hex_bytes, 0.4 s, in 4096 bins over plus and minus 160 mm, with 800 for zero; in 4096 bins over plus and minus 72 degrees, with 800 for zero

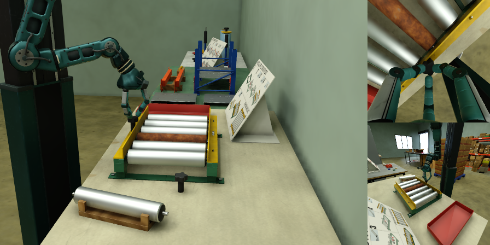R -178 402 1291, 1 100 -1, -99 1 -13, 20, tips 0 -17 152, 16 9 152, -17 10 153. Base. Camera 551, 0 32 95, 100 -1 0

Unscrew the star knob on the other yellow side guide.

80380677F7F77FC814D328007EA811800800800800800800800800800
